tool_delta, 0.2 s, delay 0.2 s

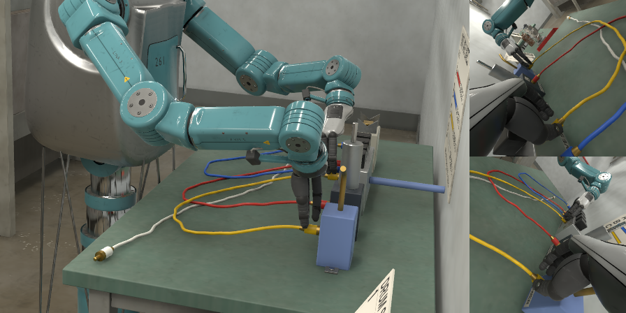R 166 490 1274, 12 99 0, 27 -3 96, 20, tips 19 30 124, 24 64 126, 6 65 125. L 245 489 1597, 10 99 -7, 25 4 97, 19, tips 18 -29 124, 17 -63 125, 4 -63 125. Base. Camera 567, 2 29 96, 100 -6 0

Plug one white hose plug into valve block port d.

R504500493500500500508t497496500i497504499m499503500 L503500493500500500507t497503500i504495500m500495500
